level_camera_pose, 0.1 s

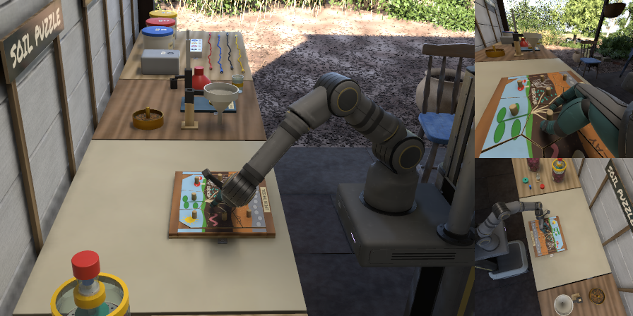R -28 748 1182, -56 75 36, 57 3 82, 14, tips 13 21 104, 13 58 106, 6 37 57. Base. Camera 1630, 1 46 89, 100 -3 0
R493687545444575536557503582014t500500500i500500500m500500500 B500500500

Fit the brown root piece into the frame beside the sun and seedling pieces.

R493686545444575536557503582015t500499500m500500505
